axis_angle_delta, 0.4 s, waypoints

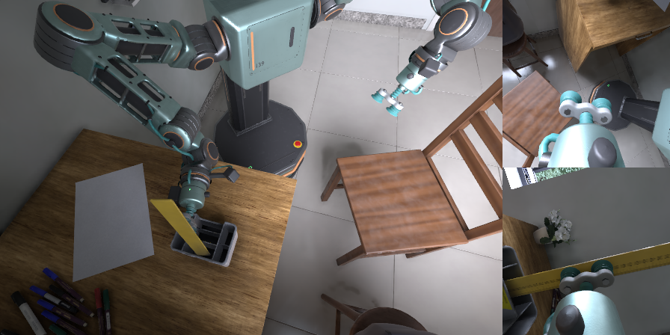R 588 -479 196, 86 -50 9, -8 4 100, 0. L 535 64 201, -4 -47 -88, -98 -15 13, 40. Camera 760 -402 663, -44 19 -88, 47 88 -5

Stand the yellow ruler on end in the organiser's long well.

right position: 0.0 -0.1 -2.0; rotation: 0.26 0.94 -0.22 0.2
left position: 0.0 0.0 0.0
